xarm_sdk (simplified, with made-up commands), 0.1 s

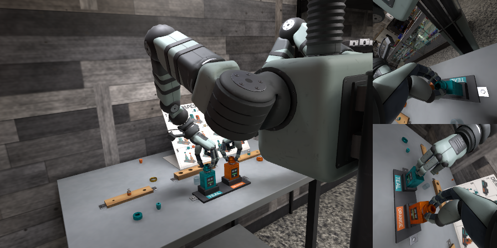R 404 -50 105, 0 0 -100, 77 64 0, 19, tips 12 24 104, 20 55 106, 5 56 105, -8 35 47. L 404 64 107, -1 0 -100, 77 64 -1, 19, tips 13 -23 104, 20 -54 105, 5 -55 105, -8 -35 47. Base. Camera -240 497 451, 85 -48 -24, -50 -86 -7
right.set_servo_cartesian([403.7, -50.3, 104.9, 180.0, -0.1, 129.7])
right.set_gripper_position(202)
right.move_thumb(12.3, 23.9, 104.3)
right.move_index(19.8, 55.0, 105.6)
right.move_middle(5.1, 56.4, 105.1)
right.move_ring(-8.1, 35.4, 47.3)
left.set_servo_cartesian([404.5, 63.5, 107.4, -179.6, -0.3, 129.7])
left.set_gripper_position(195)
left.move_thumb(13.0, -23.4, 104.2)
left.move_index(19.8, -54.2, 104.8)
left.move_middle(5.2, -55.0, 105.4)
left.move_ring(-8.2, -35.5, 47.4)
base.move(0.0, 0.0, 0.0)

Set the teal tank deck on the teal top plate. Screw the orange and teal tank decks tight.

right.set_servo_cartesian([403.3, -49.6, 105.3, 180.1, -0.2, 109.7])
right.set_gripper_position(47)
right.move_thumb(13.5, 34.5, 101.3)
right.move_index(18.8, 50.2, 103.6)
right.move_middle(4.9, 49.6, 102.5)
right.move_ring(-8.1, 35.5, 47.2)
left.set_servo_cartesian([404.3, 63.0, 106.7, -179.5, -0.4, 109.8])
left.set_gripper_position(40)
left.move_thumb(13.1, -32.8, 101.6)
left.move_index(19.1, -50.2, 104.2)
left.move_middle(5.2, -49.1, 103.5)
left.move_ring(-8.2, -35.1, 47.7)
base.move(0.1, 0.0, 0.0)
